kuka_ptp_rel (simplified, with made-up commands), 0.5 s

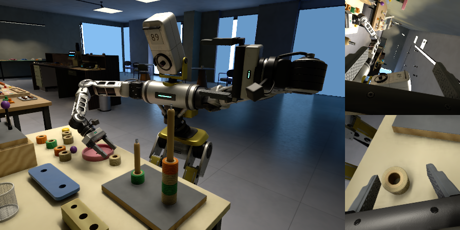R joints 93 72 -118 113 -43 55 -93, 318 -183 77, -22 73 -64, 96 29 0, 78. L joints -55 129 52 38 25 108 -161, 479 343 499, -1 -100 2, 14 2 99, 110. Torso joints 279. Base. Camera 972 534 533, -83 -47 -28, -50 87 2

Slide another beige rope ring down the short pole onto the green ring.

R: PTP_REL {A1 -0.03, A2 5.05, A3 0.29, A4 0.33, A5 -0.82, A6 3.79, A7 -2.37}
L: PTP_REL {A1 0.04, A2 -0.02, A3 -0.01, A4 0.06, A5 -0.02, A6 -0.03, A7 0.00}
